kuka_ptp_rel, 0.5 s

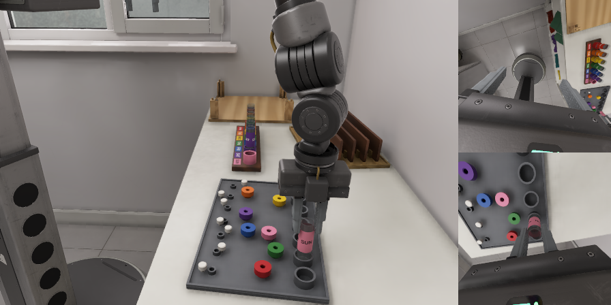R joints 36 90 -137 71 12 18 66, 27 -764 93, 0 0 -100, 47 -88 0, 26. L joints 133 -8 -134 106 -32 29 -157, 457 10 418, 0 0 -100, 0 -100 0, 110. Torso joints 909. Camera -478 -911 473, 77 47 -42, 52 -85 0

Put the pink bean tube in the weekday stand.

R: PTP_REL {A1 -7.32, A2 4.16, A3 12.40, A4 4.10, A5 -5.40, A6 -0.13, A7 -4.19}
R: GRIP(0.0)
L: PTP_REL {A1 0.17, A2 0.14, A3 0.07, A4 0.10, A5 -0.03, A6 0.10, A7 -0.03}
SET_torso({t1 -1.4})
